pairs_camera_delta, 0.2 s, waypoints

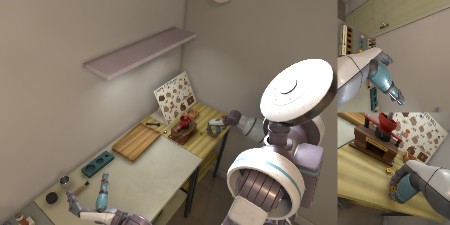R 331 162 1696, -4 78 63, -69 -48 55, 20, tips 22 36 153, 34 76 155, 9 76 154. L -298 273 834, -40 -67 63, 88 -46 6, 119, tips 21 14 152, 30 -130 154, 6 -130 154. Base. Camera 2001, 4 -78 -63

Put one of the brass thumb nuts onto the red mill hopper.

R: grip=-7 thumb thumb_x=+0 thumb_y=+4 thumb_z=+0 index index_x=+0 index_y=-5 index_z=+0 middle middle_x=+0 middle_y=-5 middle_z=+0 | L: position x=+0 y=+0 z=+0 | base forward=+0 left=+0 turn_left=+0.0
